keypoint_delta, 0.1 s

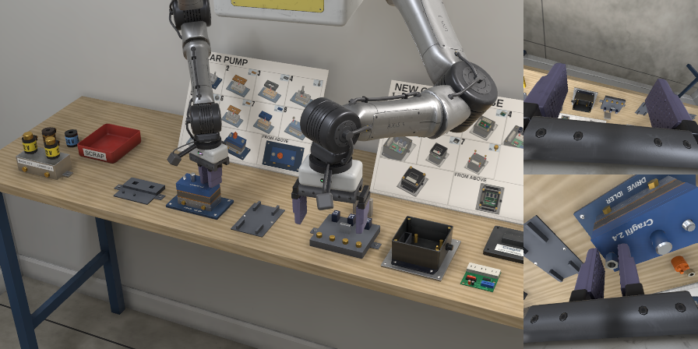R -180 1116 1882, 0 100 0, -71 0 70, 20. L 81 792 1194, 0 100 0, -94 0 34, 94. Base. Camera 1206, -2 51 86, 100 4 0

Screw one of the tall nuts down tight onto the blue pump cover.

R498500500511499518490499481 L499500500500500500500500500 B500500500
